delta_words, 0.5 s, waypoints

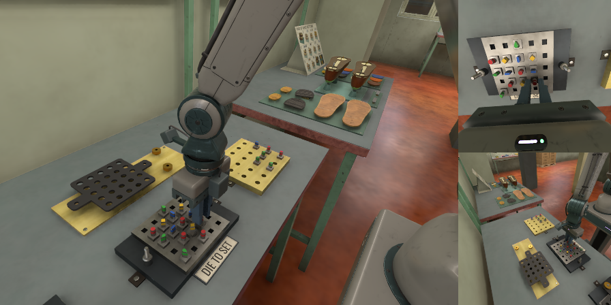R -20 388 357, 0 100 0, 54 0 84, 15. Base. Camera 448, 5 55 83, 100 -9 0

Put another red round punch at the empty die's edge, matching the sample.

R right 5 up 20 away 10 tipaway 0 open 4 B500500500
